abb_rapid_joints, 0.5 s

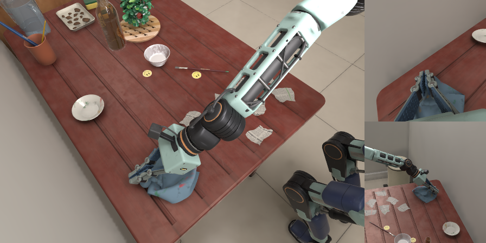R joints -16 72 59 88 -124 26 -108, 464 628 49, 33 68 -65, 90 -43 0, 2. Torso joints 251. Camera 221 645 636, 43 -31 -85, -64 -77 -4
MoveAbsJ [-15.7,72.1,58.8,88.0,-123.8,26.2,-108.1], vmax, fine, tool0;
g_MoveTo 1.9;
Set_torso [250.5];

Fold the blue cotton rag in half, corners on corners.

MoveAbsJ [-12.9,61.2,66.9,103.4,-125.2,48.2,-88.2], vmax, fine, tool0;
g_MoveTo 4.2;
